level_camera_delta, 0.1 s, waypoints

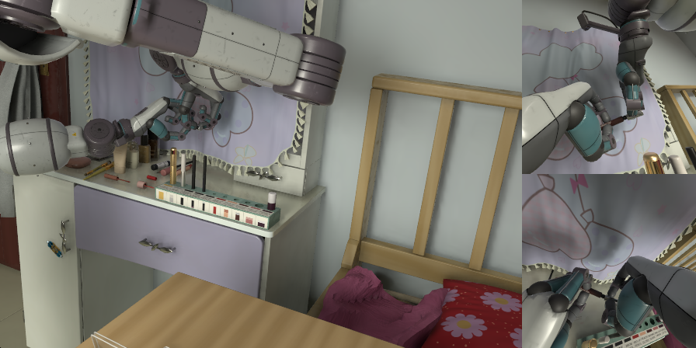R -142 372 1399, -12 99 10, 86 6 52, 0, tips 24 44 133, 27 70 136, 9 56 78. L -167 377 1455, 89 36 29, -23 89 -40, 0, tips 25 -45 133, 27 -70 135, 8 -56 79. Base. Camera 551, 3 33 94, 100 -8 0

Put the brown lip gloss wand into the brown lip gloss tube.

R498497500500500500500t501507497i501492496m500500500 L501500499500500500501t502492497i501508496m500500500 B500500500
